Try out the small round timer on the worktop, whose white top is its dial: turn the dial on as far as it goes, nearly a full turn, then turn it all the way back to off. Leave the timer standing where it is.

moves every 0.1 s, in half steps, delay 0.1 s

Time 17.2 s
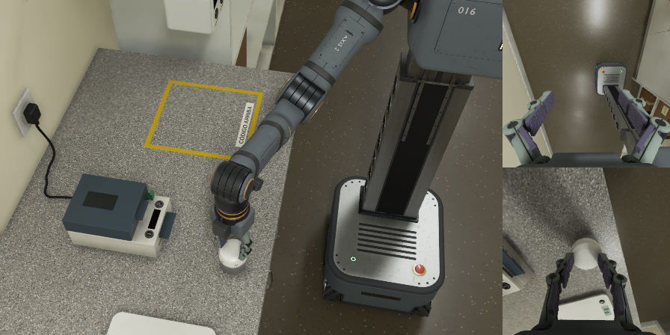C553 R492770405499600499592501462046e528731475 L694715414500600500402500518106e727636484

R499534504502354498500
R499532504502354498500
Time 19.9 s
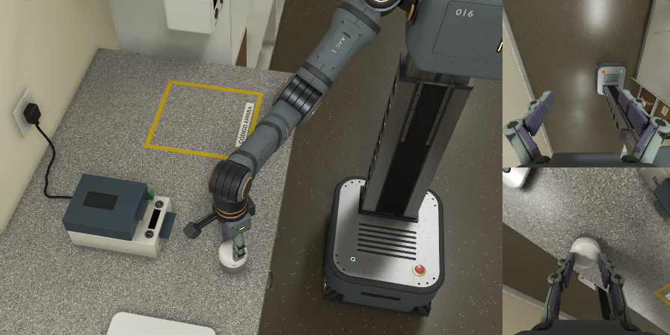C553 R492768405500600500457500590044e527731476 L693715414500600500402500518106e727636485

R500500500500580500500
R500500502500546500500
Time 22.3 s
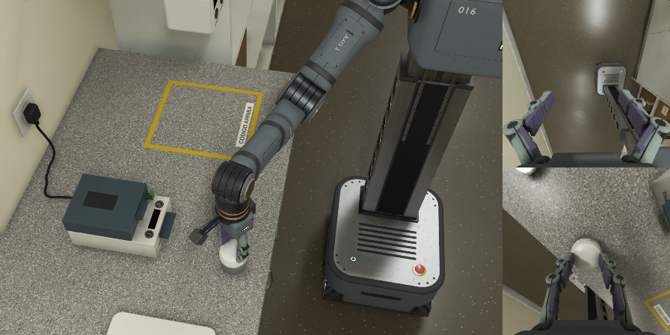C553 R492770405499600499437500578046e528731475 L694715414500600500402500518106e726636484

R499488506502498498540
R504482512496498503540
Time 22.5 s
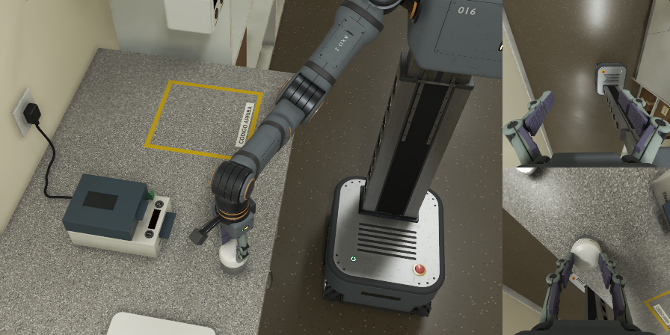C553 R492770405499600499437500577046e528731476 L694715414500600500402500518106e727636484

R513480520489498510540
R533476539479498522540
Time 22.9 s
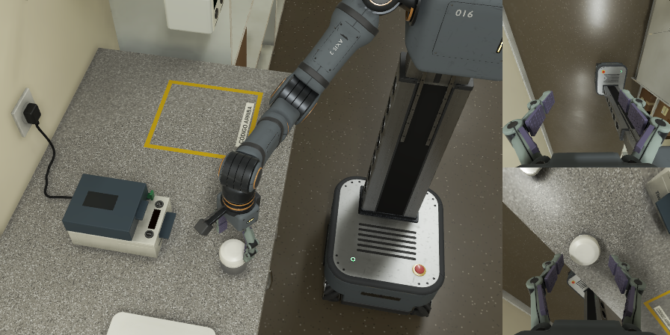C553 R495767409490599491436501577093e526739487 L693715413500600500402500518106e727637485

R573468575463500534500
R575464575465498534500
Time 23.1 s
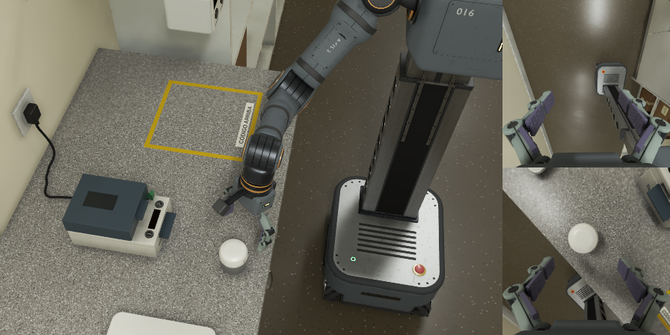C553 R499765413482597483437501577106e525742493 L694715414500600500402500518106e727637485

R574462569466498530500
R564464558474498525500
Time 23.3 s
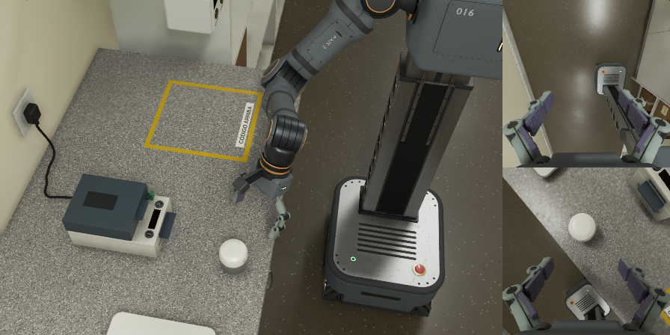C553 R506761421470591472436503577106e520744510 L693715414500600500402500518106e727636485

R550470544481498517500
R531480529
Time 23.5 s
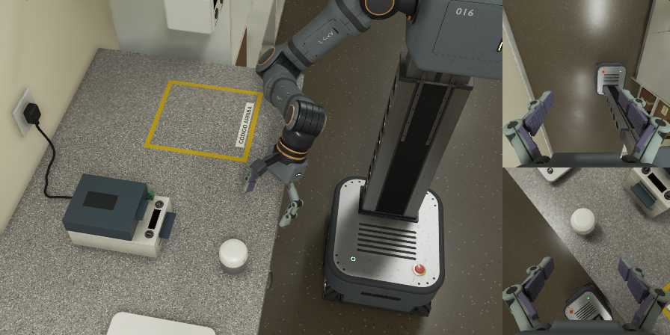C553 R510759424466588467436504576106e519743514 L693715414500600500402500518106e727636485

hold
hold
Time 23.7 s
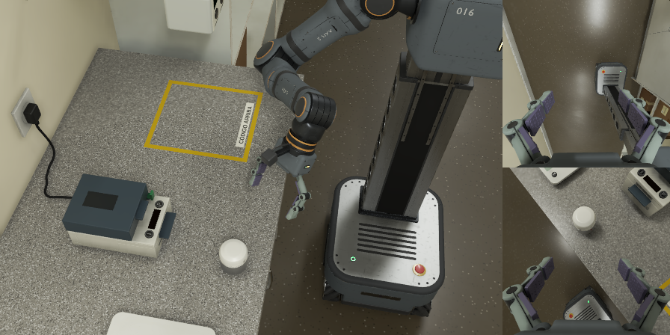C553 R513757426463586464435504576106e517741519 L694715414500600500402500518106e727636485

R500500502
hold
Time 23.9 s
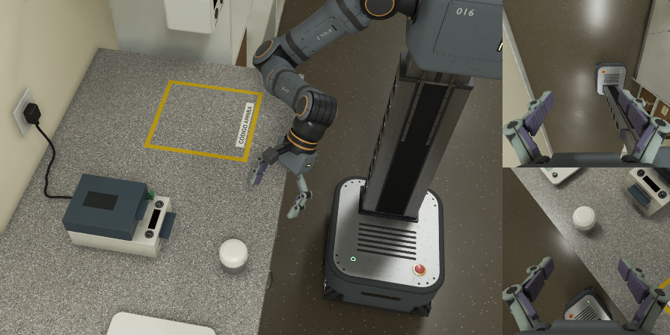C553 R513758426464586464435504576106e517741519 L693715413500600500402500518106e727636485

hold
hold
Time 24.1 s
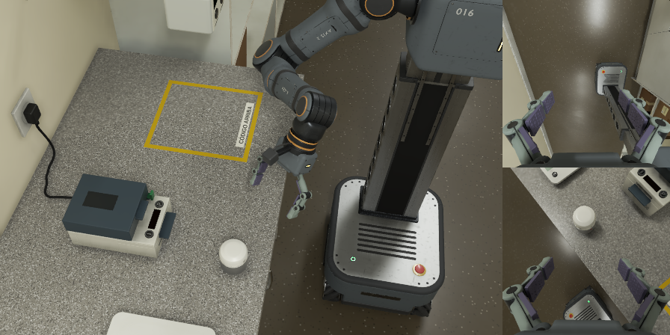C553 R513758426464586464435505576106e517741519 L693715413500600500402500518106e727636485

hold
hold
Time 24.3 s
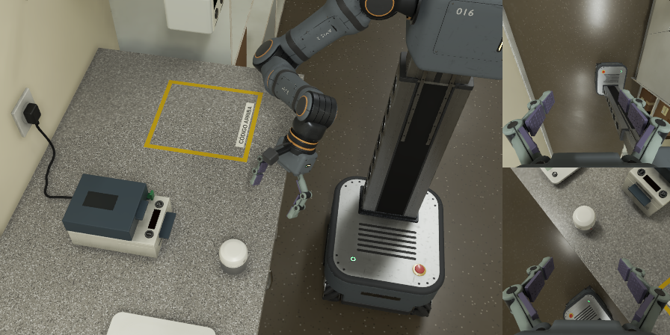C553 R513758426464586464435505576106e517741519 L693715414500600500402500518106e727636485

hold
hold
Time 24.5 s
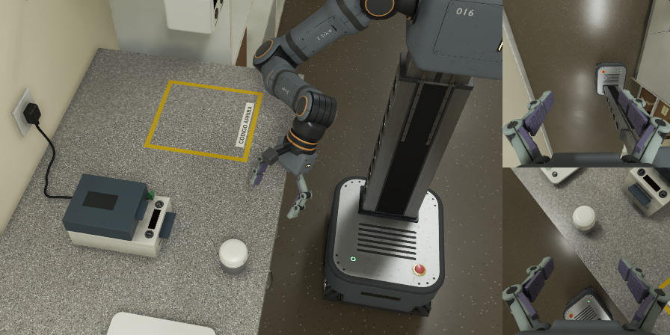C553 R513758426464586464435505576106e517741519 L693715413500600500402500518106e727636485

hold
hold
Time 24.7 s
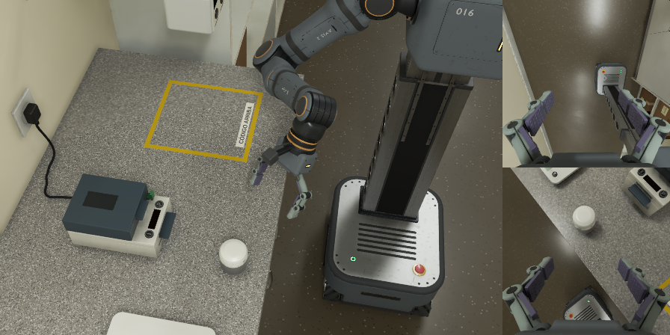C553 R513758426464586464435505576106e517741519 L693715413500600500402500518106e727636485

hold
hold
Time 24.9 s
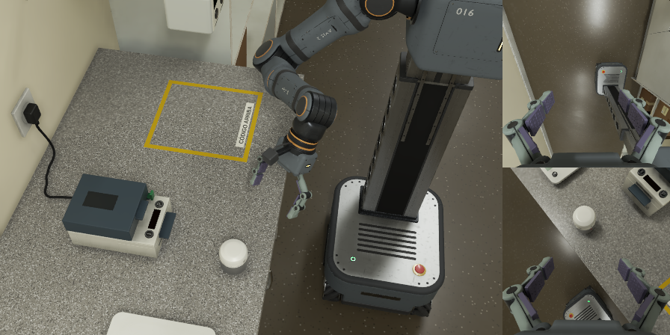C553 R513758426464586464435505576106e517741519 L693715414500600500402500518106e727636485

done
